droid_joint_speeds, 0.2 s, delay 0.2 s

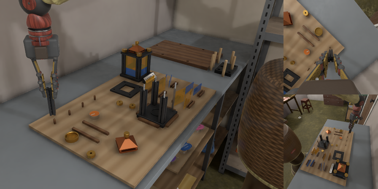R joints -40 63 11 42 0 64 -105, 663 530 136, 0 0 -100, 57 82 0, 18. Torso joints 321. Camera -21 871 546, 56 -66 -50, -74 -67 5

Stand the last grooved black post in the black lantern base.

[0.05, -0.76, 0.30, 0.73, 0.00, -0.29, -0.40, 0.92, 0.000]
